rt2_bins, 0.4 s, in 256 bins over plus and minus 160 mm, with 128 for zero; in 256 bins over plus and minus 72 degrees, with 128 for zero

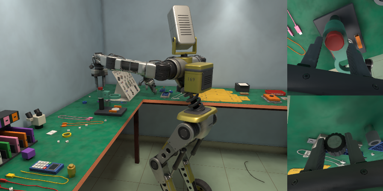R 554 -330 66, -17 -47 -87, 94 -34 0, 36. L 595 242 208, 0 0 -100, -11 -99 0, 45. Base. Camera -670 1166 540, 65 -72 -26, -74 -67 -1

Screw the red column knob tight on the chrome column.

0 128 128 170 128 128 128 252 75 129 166 127 128 153 150 128 128 128
